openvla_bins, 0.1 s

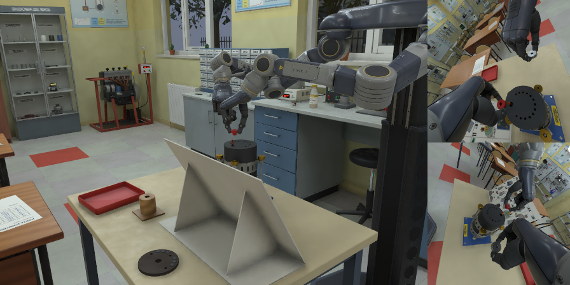R 52 -80 1314, 3 96 28, 2 28 -96, 10, tips 16 29 124, 15 64 125, 7 45 63, -10 42 56, -22 42 51. L 67 -42 1152, 3 96 27, 92 8 -39, 9, tips 15 -30 124, 16 -62 125, 7 -45 63, -10 -42 56, -22 -42 51. Base. Camera 1360, -3 -96 -28

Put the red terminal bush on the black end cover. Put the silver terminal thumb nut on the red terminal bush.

128 129 128 128 128 128 0 127 128 128 128 128 128 128 128 128 128 129 127 128 128 128 127 131 131 128 128 128 0 128 128 128 128 128 128 128 128 128 128 128 128 128 128 128 128 128 128
